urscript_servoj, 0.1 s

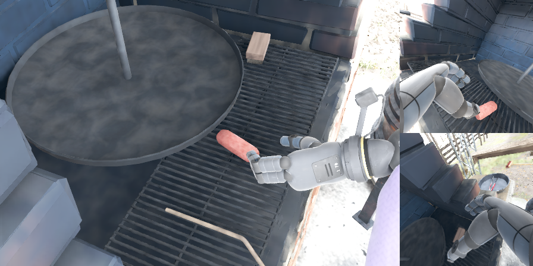R joints -8 140 26 142 -116 59 17, 475 -263 1125, 73 41 -54, 26 -91 -33, 83, tips 17 -11 104, 26 92 107, 7 92 107. L joints 39 23 -64 132 -26 -106 136, 472 101 950, 74 -42 -53, -49 -87 0, 50, tips 16 -7 106, 26 -73 107, 7 -73 107. Torso joints 308. Camera 373 527 1477, 31 -59 -74, -91 -42 -5
servoj([-0.1418, 2.4467, 0.4455, 2.4816, -2.0315, 1.0319, 0.2966]) # right
rq_move(0) # right
set_thumb([0.017, -0.011, 0.104]) # right
set_index([0.026, 0.092, 0.107]) # right
set_middle([0.007, 0.092, 0.107]) # right
servoj([0.6774, 0.4058, -1.1179, 2.3058, -0.4530, -1.8587, 2.3719]) # left
rq_move(100) # left
set_thumb([0.016, -0.007, 0.106]) # left
set_index([0.026, -0.073, 0.107]) # left
set_middle([0.007, -0.073, 0.107]) # left
set_torso([0.308])

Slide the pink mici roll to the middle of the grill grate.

halt
